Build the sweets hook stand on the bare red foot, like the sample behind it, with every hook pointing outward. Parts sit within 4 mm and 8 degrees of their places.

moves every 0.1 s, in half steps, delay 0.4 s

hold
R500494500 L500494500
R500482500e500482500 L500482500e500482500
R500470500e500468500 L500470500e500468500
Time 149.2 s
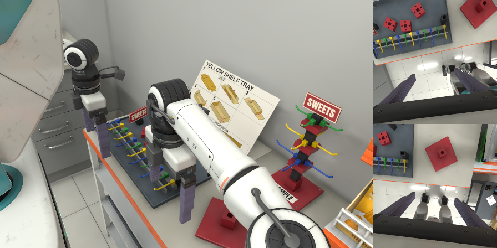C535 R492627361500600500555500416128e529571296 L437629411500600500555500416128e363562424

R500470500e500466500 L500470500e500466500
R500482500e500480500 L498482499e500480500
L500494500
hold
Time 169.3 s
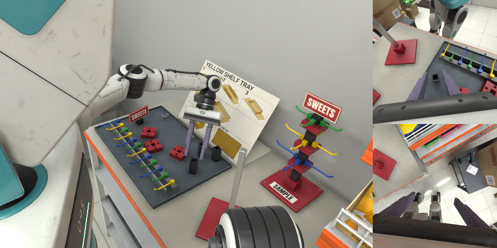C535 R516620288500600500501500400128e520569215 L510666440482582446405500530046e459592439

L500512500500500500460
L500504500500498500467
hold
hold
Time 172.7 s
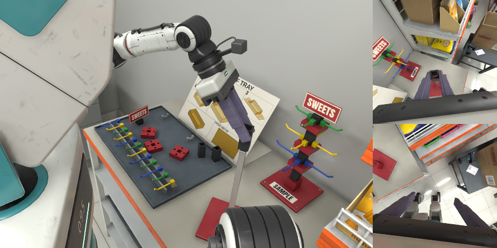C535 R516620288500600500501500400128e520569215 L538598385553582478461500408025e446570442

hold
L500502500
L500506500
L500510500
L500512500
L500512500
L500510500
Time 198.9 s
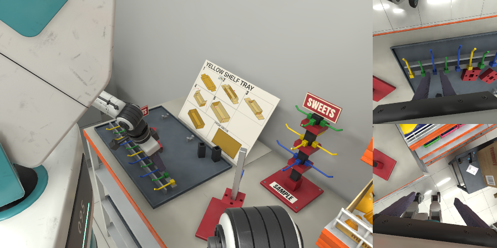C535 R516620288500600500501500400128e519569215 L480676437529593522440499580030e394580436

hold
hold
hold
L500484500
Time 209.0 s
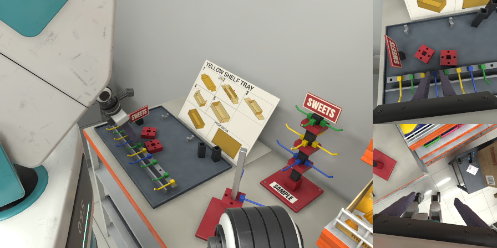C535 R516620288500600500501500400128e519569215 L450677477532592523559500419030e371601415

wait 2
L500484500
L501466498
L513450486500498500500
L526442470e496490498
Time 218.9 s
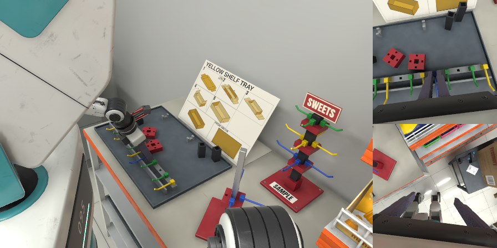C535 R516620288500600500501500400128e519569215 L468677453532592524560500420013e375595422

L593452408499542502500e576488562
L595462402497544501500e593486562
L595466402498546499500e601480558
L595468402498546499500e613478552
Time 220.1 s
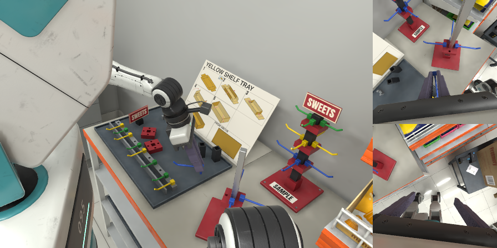C535 R516620288500600500501500400128e519569215 L513646407537593497490500400013e426583445

L506520496
L500510500
hold
hold
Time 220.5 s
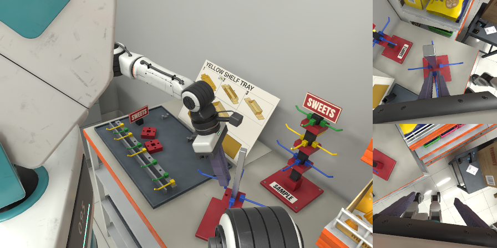C535 R516620288500600500501500400128e519569215 L531643388534593487463500407013e447577443

hold
hold
hold
L500502500
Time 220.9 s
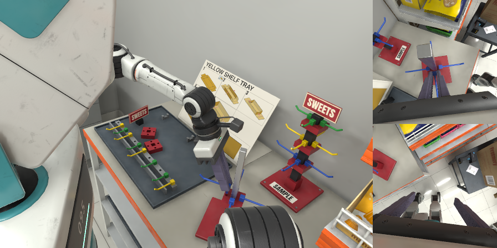C535 R516620288500600500501500400128e519569215 L531645388535593486462500408013e448578443

L500506500
L500510500501500498500
L500512500
L500512500
L500512500
L500512500
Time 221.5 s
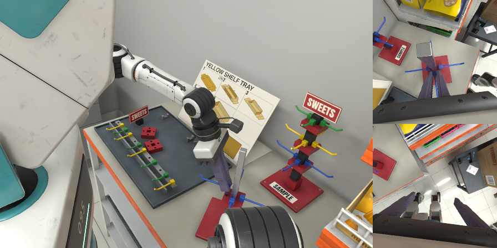C535 R516620288500600500501500400128e519569215 L531646388535593486462500408013e448578443

L500510500
L500510500
L500512500
L500512500
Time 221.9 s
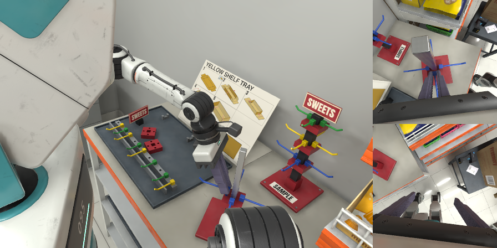C535 R516620288500600500501500400128e519569215 L531649388535592486462501408013e448579443

L499508502500500500517
L500504500
L500502500
hold
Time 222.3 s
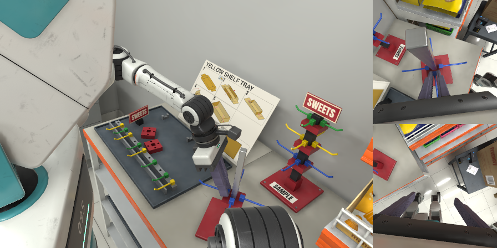C535 R516620288500600500501500400128e519569215 L531651388535592486462501408013e448580443

hold
hold
hold
hold
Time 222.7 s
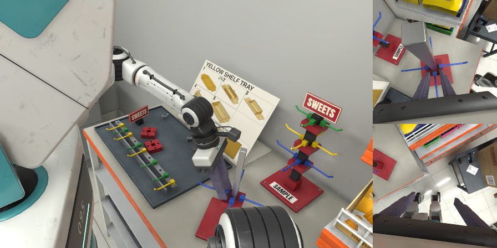C535 R516620288500600500501500400128e519569215 L531652388535592486462501408030e448580443

L494484504
L488468512500498500500
L484470537499492497500
L483486564498488495516
L483504593498482495500
L485518614497476492500
L487526623498474490500
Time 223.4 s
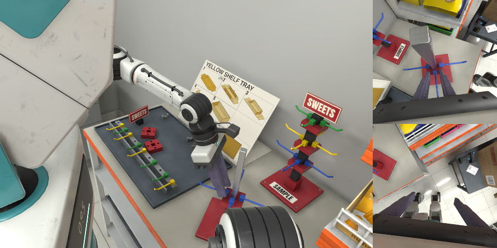C535 R516620288500600500501500400128e519569215 L530649389536592486462501407030e446580443

L487526625498474490500
L487526625499472488500
L487526625500472489500
L484526626500474489500
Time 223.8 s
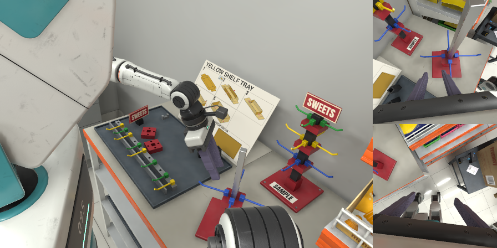C535 R516620288500600500501500400128e519569215 L526649408542590489475500403046e429583445

L485526624500474489500
L486528616502476490500
Re501500498 L489530600501478492500e492508499
L493532565502484495500
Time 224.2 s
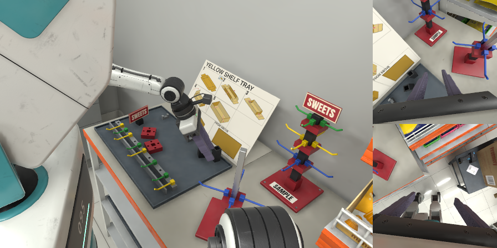C535 R516620288500600500501500400128e519569215 L523655435550587497495500400046e415585444

L497530531502492496500
L498522510
L500508504
L500502500
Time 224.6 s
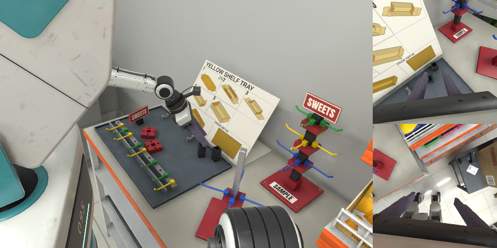C535 R516620288500600500501500400128e519569215 L520661460556583507513499401046e411586443

hold
hold
hold
L500522500
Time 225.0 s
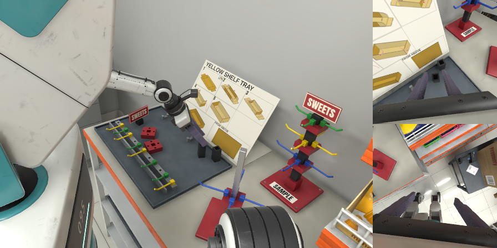C535 R516620288500600500501500400128e519569215 L520665465557582509516500401046e412586443

L500544500
L500550500
L498546499500498500460
L498528499500498500460
L500512500502500501460
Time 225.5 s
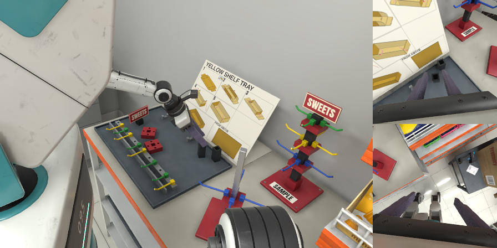C535 R516620288500600500501500400128e519569215 L519667465557582509517500401046e412586443

L500502500500500500466
L500502500
hold
hold
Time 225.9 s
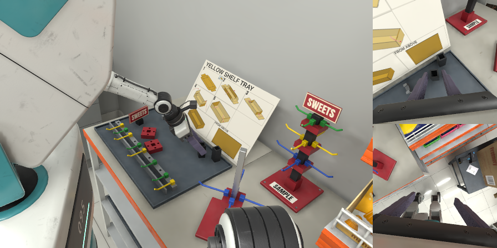C535 R516620288500600500501500400128e519569215 L519676465557582510517500402034e416586444

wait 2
L502482496
L502458490502502501500
L508428471500508500500
L514408447500512500500
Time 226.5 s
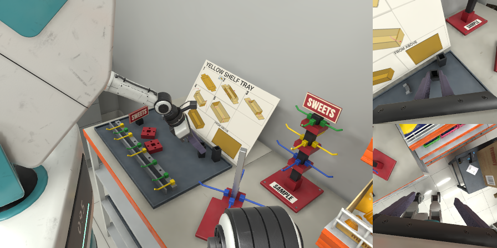C535 R516620288500600500501500400128e519569215 L519677465557582510517500402025e416586444

L518396429500514500500
L519392421500516500500
L520394415498518499500
L521396413498518499500
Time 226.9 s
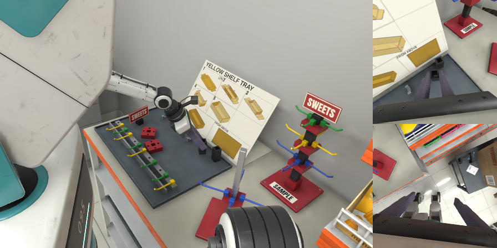C535 R516620288500600500501500400128e519569215 L520668462557582509515500401025e413586443

L521396411500518500500
L522398409499518502500
L521402407497520501500
L523406403498522499500
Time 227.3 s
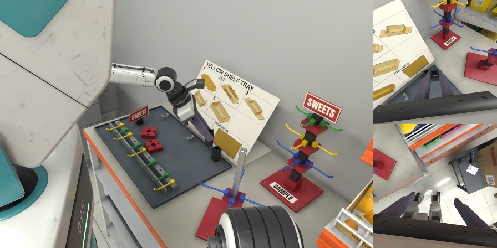C535 R516620288500600500501500400128e519569215 L524645445557582502503500400025e410586443

L525410398500522500500e566470503
L525416393500522500500e574460500
L526420391500522500500e574454495
L523428392498522499500e575450487
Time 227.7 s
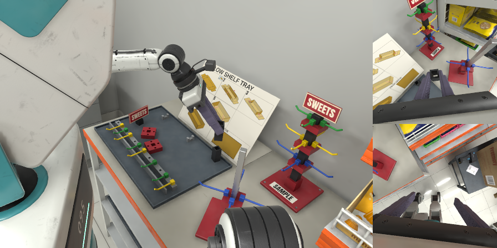C535 R516620288500600500501500400128e519569215 L529622425557582494490500401025e418583444

L522442405498520499500
L518464425498516499500
L512492453498510499500
L505514478
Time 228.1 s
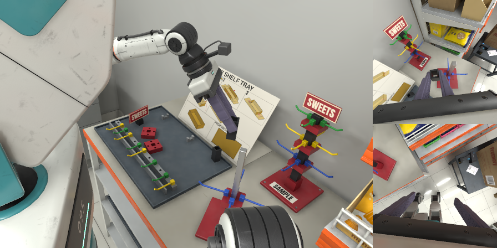C535 R516620288500600500501500400128e519569215 L534604402555582485473501404025e434575444

L501518494
hold
L500504500
hold
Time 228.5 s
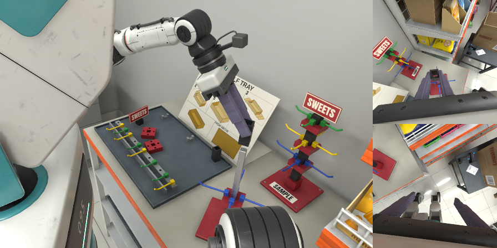C535 R516620288500600500501500400128e519569215 L538596386553582479462500407025e446568442

hold
hold
hold
L499502502
